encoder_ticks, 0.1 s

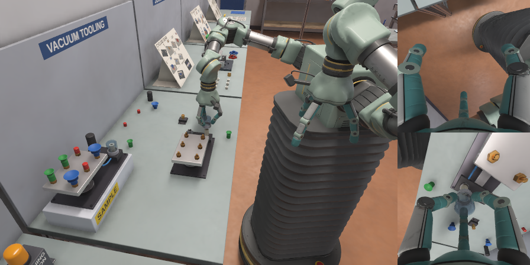R joints 107 24 -110 102 -103 89 -117, 484 -91 120, 0 0 -100, 96 -27 0, 31, tips 0 -22 146, 21 13 146, -20 12 146. L joints 134 69 -85 127 -110 152 -84, 268 327 345, 0 0 -100, 0 -100 0, 142, tips 0 82 147, 71 -41 147, -71 -41 147. Torso joints 373. Base. Camera 611 817 700, -8 -81 -57, -100 10 1
3261,2325,797,3204,872,3057,714,31,0,-22,146,21,13,146,-20,12,146,3571,2829,1080,3492,796,3775,1087,142,0,82,147,71,-41,147,-71,-41,147,373,0,0,2048

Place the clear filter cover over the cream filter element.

3250,2322,793,3203,864,3048,722,16,0,-11,141,6,5,139,-5,3,138,3571,2828,1080,3492,796,3774,1087,142,0,82,147,71,-41,147,-71,-41,147,373,0,0,2048
